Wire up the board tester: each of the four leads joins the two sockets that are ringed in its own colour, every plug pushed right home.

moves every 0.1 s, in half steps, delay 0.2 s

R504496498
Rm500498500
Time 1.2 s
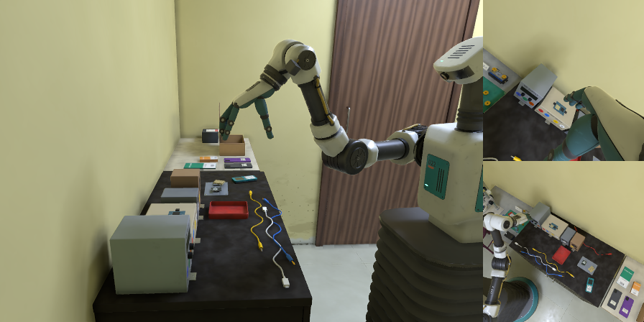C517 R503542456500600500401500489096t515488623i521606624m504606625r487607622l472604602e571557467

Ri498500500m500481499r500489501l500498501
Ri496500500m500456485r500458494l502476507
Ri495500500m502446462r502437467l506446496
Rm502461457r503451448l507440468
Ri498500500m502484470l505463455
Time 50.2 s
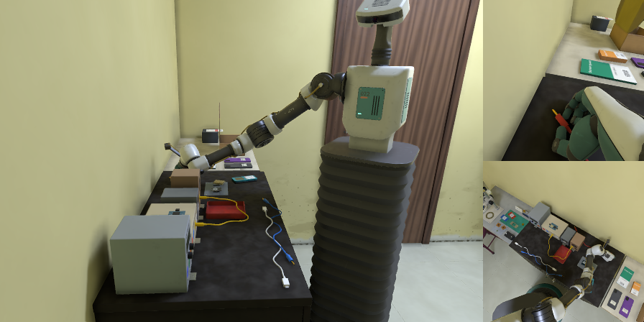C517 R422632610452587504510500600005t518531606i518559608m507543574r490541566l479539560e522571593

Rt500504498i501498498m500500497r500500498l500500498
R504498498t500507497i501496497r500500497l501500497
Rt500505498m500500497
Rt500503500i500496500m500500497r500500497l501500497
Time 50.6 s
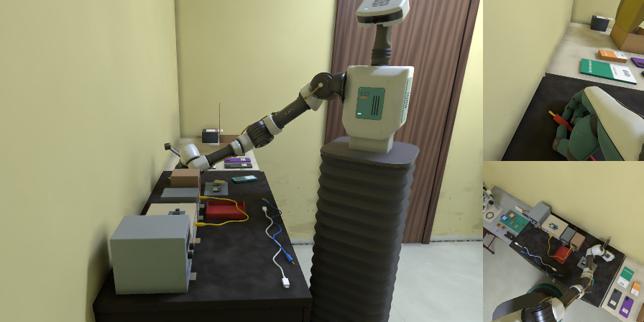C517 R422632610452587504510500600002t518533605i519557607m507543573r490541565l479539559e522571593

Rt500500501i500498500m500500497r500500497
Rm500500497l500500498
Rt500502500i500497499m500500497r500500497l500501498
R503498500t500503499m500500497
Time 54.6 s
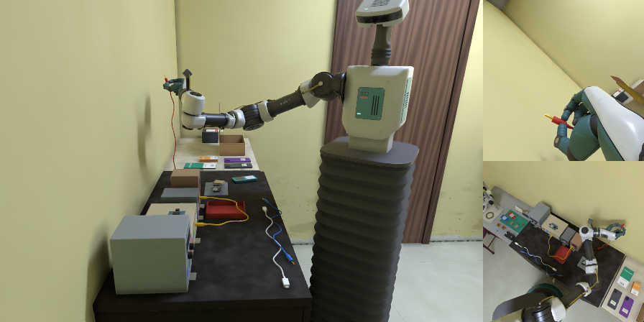C517 R424519591410492543543474586000t518535606i519555608m507544565r490542558l479541553e512554598

R550452425500482503500
R545472436502480501500t501504498i501495497r499500499l500501499
R537484450502482501500t501505498m500500499
R524490468500488500500m500500498r500501498l500501498
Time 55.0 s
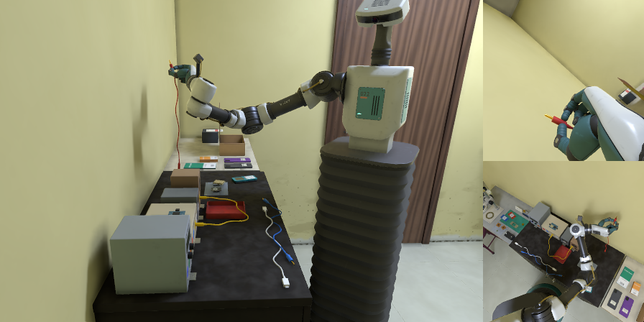C517 R433505576407488534536474590000t518535606i519555608m507545565r490542558l479541553e511556591

R514494481500492500500t500503499i500497498m500500499r500501499l500500499
R507496490m500500501r500500501l501499501
R506496495
R504496498m500500502
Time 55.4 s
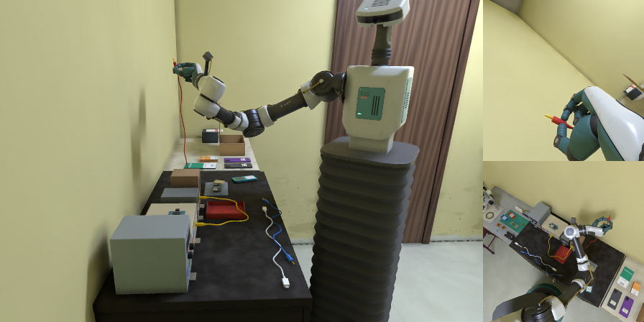C517 R437504570404489527529474592000t518535606i519555608m507545563r490543556l478542551e512558589

hold
hold
hold
hold
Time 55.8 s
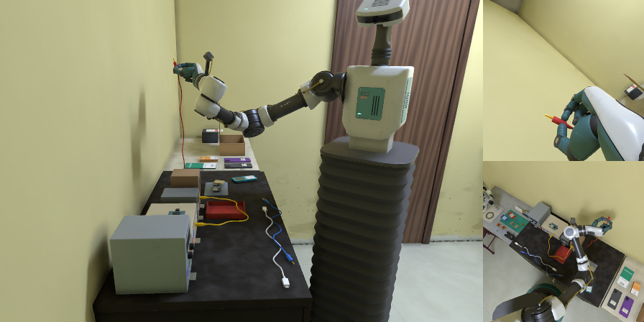C517 R437503570404488526528474592000t518535606i519555608m507545565r490542558l479541553e512559589

R501498498
hold
hold
R503496500
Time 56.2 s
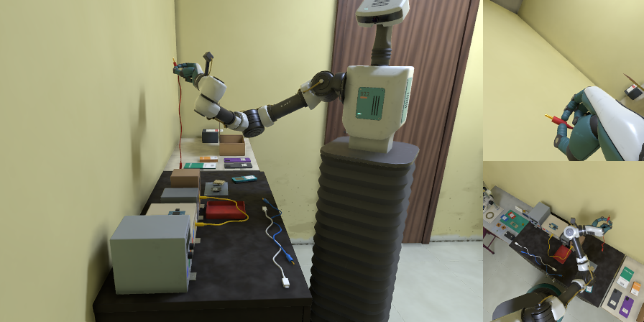C517 R437504570404488526528474592000t518535606i519555608m507545566r490542558l479541553e512559589

hold
hold
hold
B501502499
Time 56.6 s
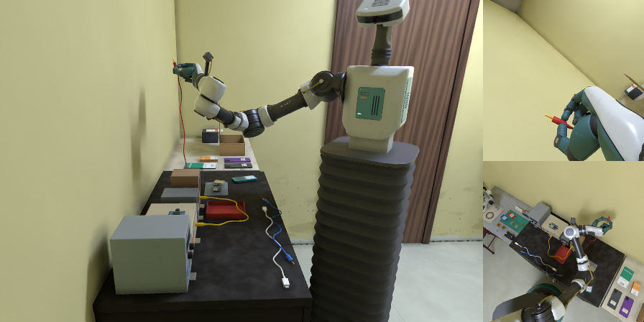C517 R437504570404488526528474592000t518535606i519555608m507545566r490542558l479541553e512559589

B503506496
B507512491
B510518486
B514524482
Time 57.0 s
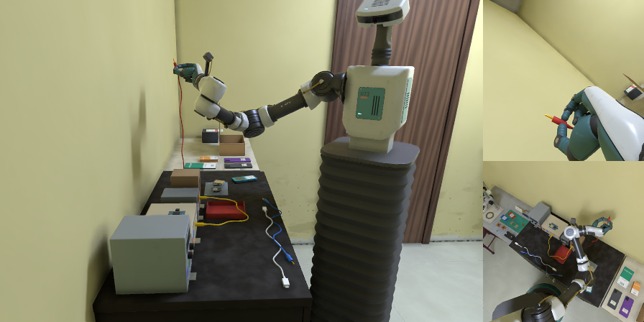C517 R437504570404488527529474592000t518535606i519555608m507545566r490542558l479541553e512559588

B517530479
B520534475
B523540471
B526544468
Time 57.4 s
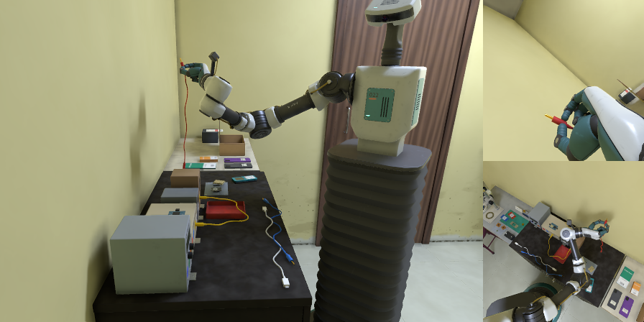C517 R445503569406488532534474590000t518535606i519555608m507545566r490542558l479541553e519559584

B528548464
B531552461
B533555459
B535559457
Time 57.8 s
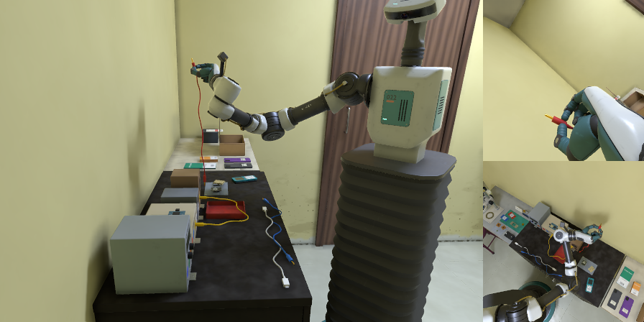C517 R455504567409488540541474587000t518535606i519555608m507545566r490542558l479541553e531559574

B536560455
B538563453
B539564452
B540565451
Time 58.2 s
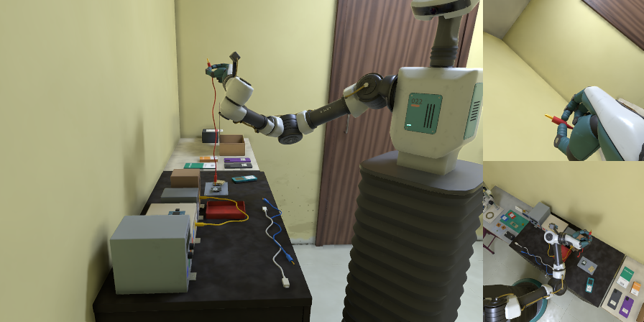C517 R472503561415488552553474581000t518535606i519555608m507545566r490542558l479541553e547559560

B540565451
B540566451
B540566451
B539564452
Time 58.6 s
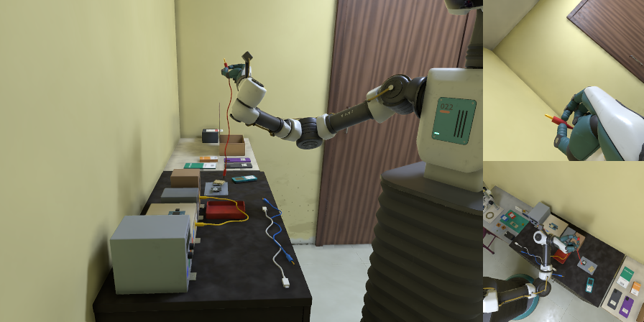C517 R487504553424488563564474572000t518535606i519555608m507545566r490542558l479541553e561559541

B538563453
B536560455
B535558457
B534556458
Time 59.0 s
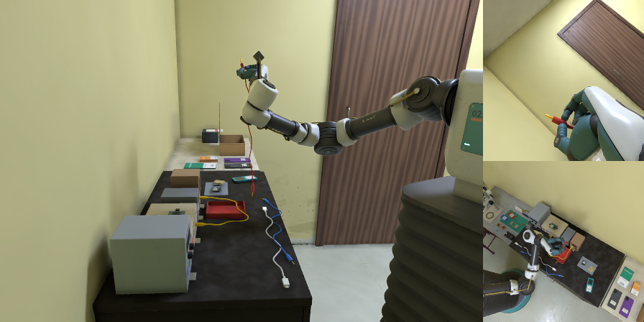C517 R501503542433488573573474563000t518535606i519555608m507545566r490542558l479541553e574559521

B531551462
B528547465
B525544468
B523540470
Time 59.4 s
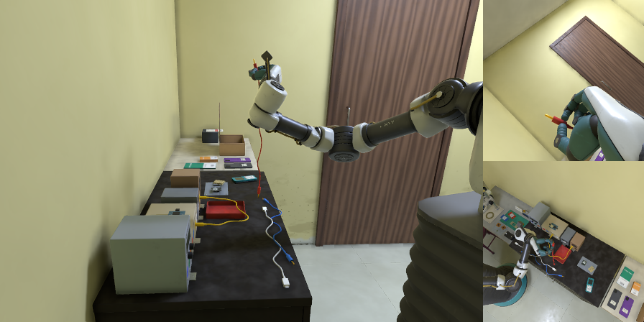C517 R512503532442488581580474554000t518535606i519555608m507545566r490542558l479541553e582559502

B520535474
B518530478
B514524482
B510518486
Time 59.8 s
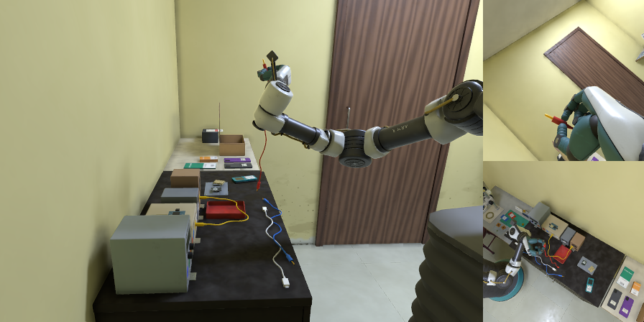C517 R519504524449488585584474547000t518535606i519555608m507545566r490542558l479541553e586558488

B507513491
B504507495
hold
hold
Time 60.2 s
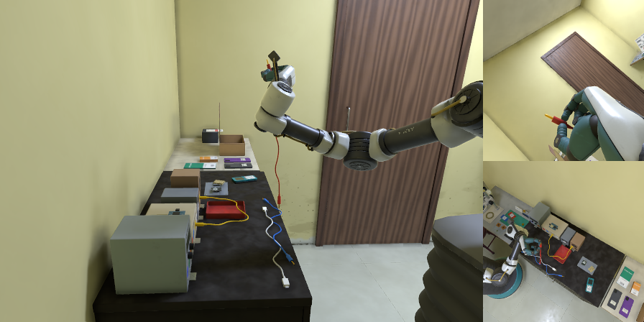C517 R521504521452488587586474544000t518535606i519555608m507545566r490542558l479541553e588558481

hold
hold
hold
hold
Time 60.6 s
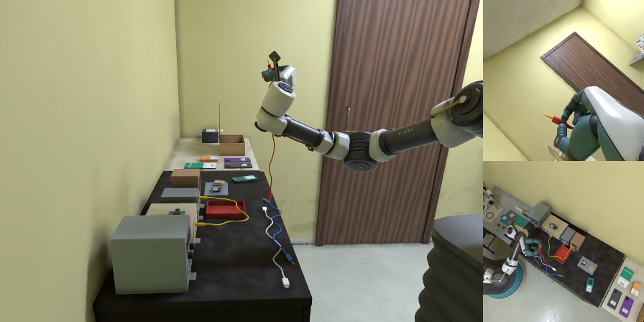C517 R522504522452489587586474544000t518535606i519555608m507545566r490542558l479541553e588559480

hold
hold
hold
hold
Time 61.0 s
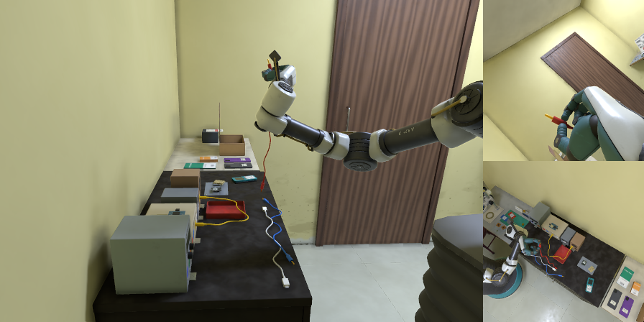C517 R522504521452488587586474544000t518535606i519555608m507545566r490542558l479541553e588559480

hold
hold
hold
hold
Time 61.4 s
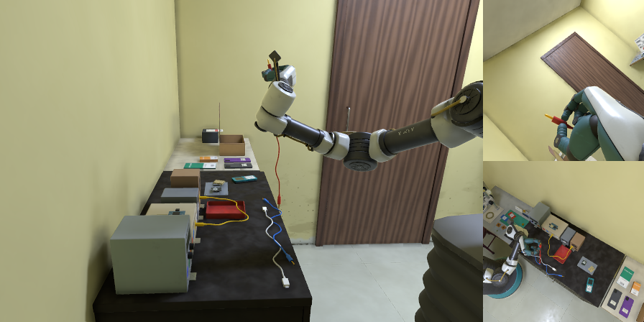C517 R522504521452488587586474544000t518535606i519555608m507545566r490542558l479541553e588559480

hold
R495496486499498502500
R488496476496494502500
R475498457492488504500
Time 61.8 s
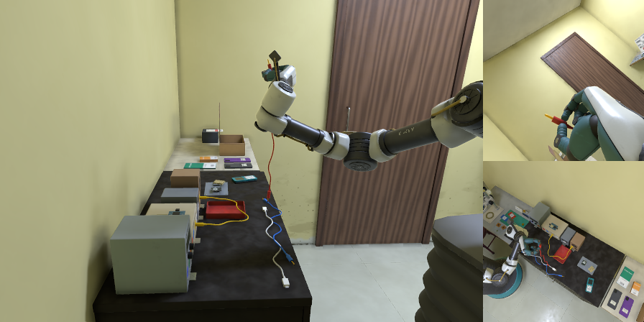C517 R522504521452488587586474544000t518535606i519555608m507545566r490542558l479541553e588559480

R462498440491482506500
R449500420488476506500
R440500409485472507500
R436502401484470505500t501504498i501496497
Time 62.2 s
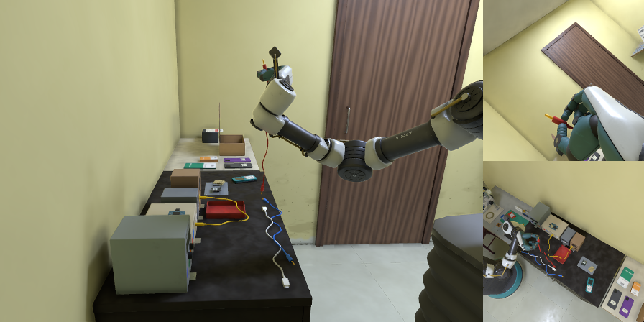C517 R516504512445491583582479553000t518535606i519555608m507545566r490542558l479541553e581564473

R438502399482470504500t501505498i501495497m500500499r500500499l500501499
R439506400483470503500i501494497m500500498
R442510400483468503500t501506497i501494496r500501498l500501499
R445518402484468501500t501507497i501493496m500500498
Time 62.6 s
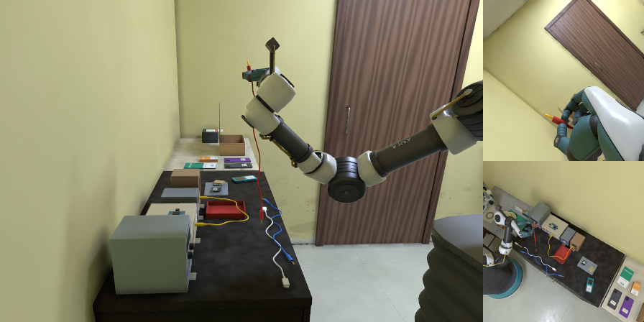C517 R503505493430499571571489570000t518535606i519555608m507545565r490542558l479541552e569570452

R450526403483466500500l500500499
R462544413485466497500
R482564427489464494500t501505498i501495497
R515586456493466492500t501504498i501496497
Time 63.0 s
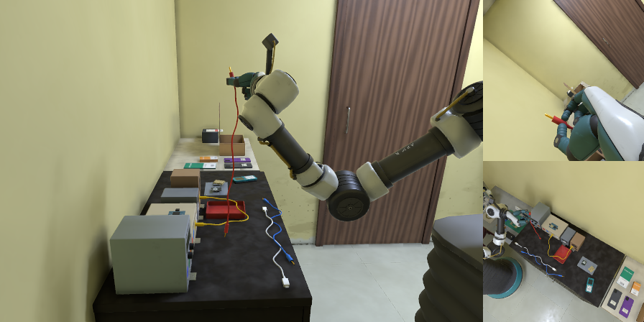C517 R492509476418505557556497582000t518535606i519555608m507545563r490543556l478542551e562573432

R547594490496470492500t501503499i501497498m500500501r500500501l501500501
R576588519498478493500m500500502r500499502
R591576532499486494500i500497498l501499502
R601558535505498496500i500496498
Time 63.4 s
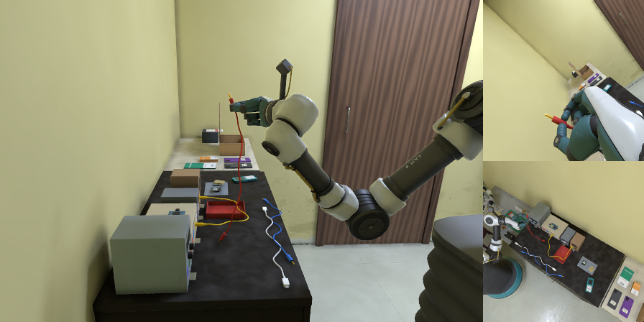C517 R492526465408512536537500593000t519535606i519555608m507545563r490543556l478542551e574584430

R604544534510510497500t501505498
R603530529518524496500i501495497m500500499r500501499l500501499
R598528525525534496500t500506497i501494496r500501498
R591534518530540493500t501507497
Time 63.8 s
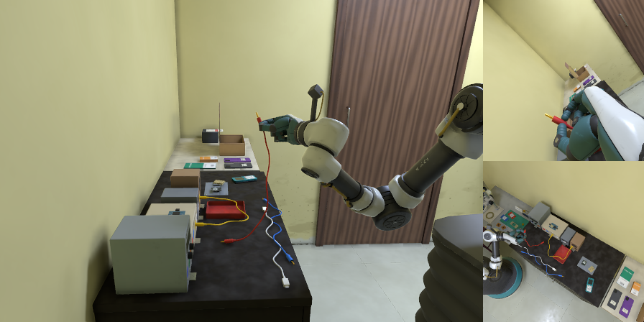C517 R511539472407513533533497594000t519535606i519555608m507545565r490542558l479541553e599590451

R580546509529538491500i502493496m500500499l500500499
R552570491516526489500
R519592474502510487500i501493496
R487600461487496481500t501506497i500494496
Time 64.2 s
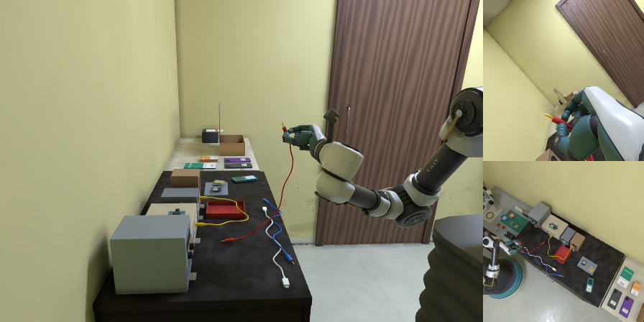C517 R530546477417509555553479582000t519535606i519555608m507545563r490543556l478542551e615591457

R468594456476488475500t501503498i500496497
R455584457470484470500t500503499m500500501l500500501
R449580458471482466500i501496498m500500502r500499501
R448578459472480464500t500504498
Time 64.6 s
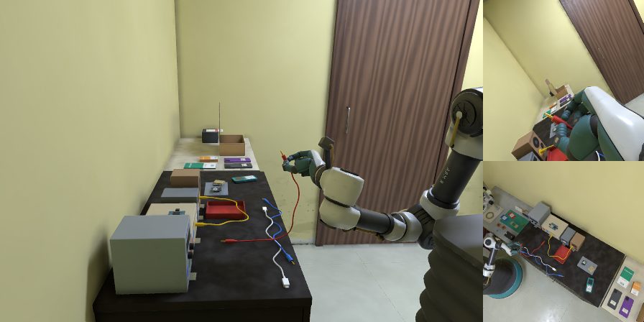C517 R529567470420525554549478584000t519535606i519555608m507545563r490543556l478542551e622598442

R445576460473478463500t501505498i501495497m499500500l501500500
R445572460476478462500i501494497r499501499
R444570458478476459500t501506497i501494496m500500498
R441570459479476457500t501507497i501493496l500500499
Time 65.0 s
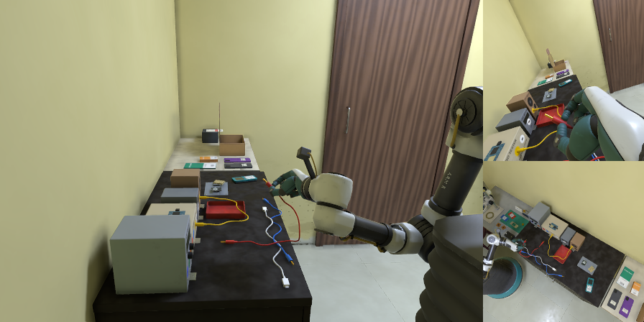C517 R520582463422550538535484592000t519535606i519555608m507545565r490542557l478541552e617601430

R438568459481476459500
R435568460484476458500
R434568459485476459500
R431568459488476459500
